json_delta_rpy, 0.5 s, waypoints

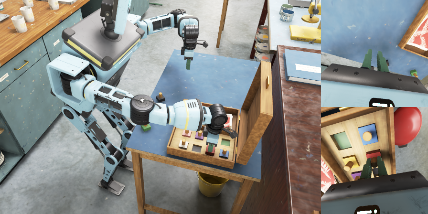R 679 -136 53, 0 0 -100, 14 -99 0, 17. L 415 277 177, 0 0 -100, 26 -97 0, 16. Base. Camera 774 -923 996, -30 68 -67, 91 41 0

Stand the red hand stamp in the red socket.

{"right": {"position": {"x": -0.2, "y": 0.1, "z": -6.2}, "grip": 0.10}, "left": {"position": {"x": 0.2, "y": -0.1, "z": 0.2}}}
